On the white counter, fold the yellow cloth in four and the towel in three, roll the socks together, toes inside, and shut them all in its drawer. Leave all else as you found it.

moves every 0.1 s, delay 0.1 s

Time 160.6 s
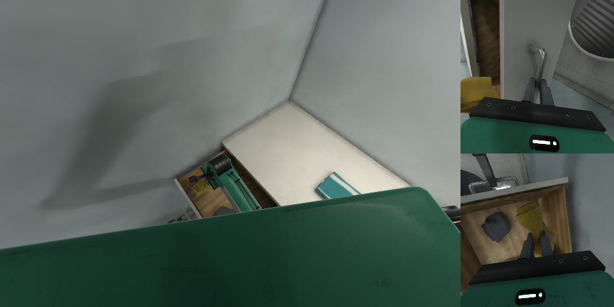C558 R474690331470594513444471578014e545653248 L454725292559567546447574459012e370626222

R481548518502501506500e503499524
R483548519502501506500e502498526
R486548517502501505500e495497521
R488546512502501505500e491497516
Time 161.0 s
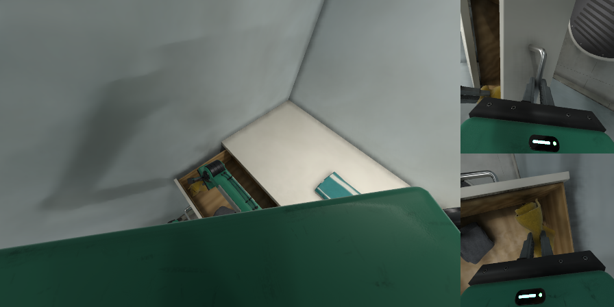C558 R465711339463592515447466578014e544652258 L454726292559567546447574459012e370626222

R496541501503501505500
R504534491503501504500
R510530483503501503500
R513526480
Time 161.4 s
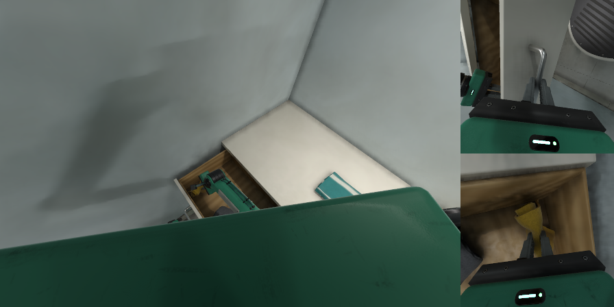C558 R463728338459589519450461577014e543651260 L454725292559567546447574459012e370626222

R514522478501501501500
R515520478501501501500
R515519477
R513516478501500501504
